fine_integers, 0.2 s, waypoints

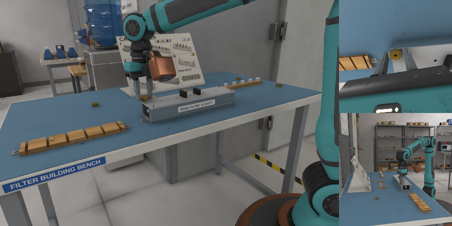R 346 538 75, 0 0 -100, 46 -89 -1, 36. Camera -412 554 295, 93 -13 -36, -15 -99 -4
34586,53800,7462,-30477,-7399,20,3593

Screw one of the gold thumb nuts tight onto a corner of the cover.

34608,53810,7487,-30217,-8567,26,3593
